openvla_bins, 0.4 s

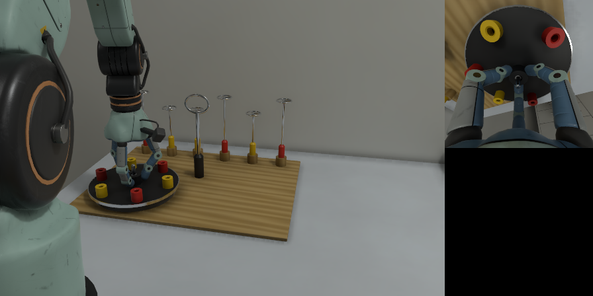R -187 59 858, 0 92 40, -94 14 -32, 25, tips 0 -22 145, 18 10 145, -17 10 145. Base. Camera 423, -1 -93 -38

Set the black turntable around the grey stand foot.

128 127 128 128 128 128 69 128 112 132 146 138 134 110 138 135 128 128 128
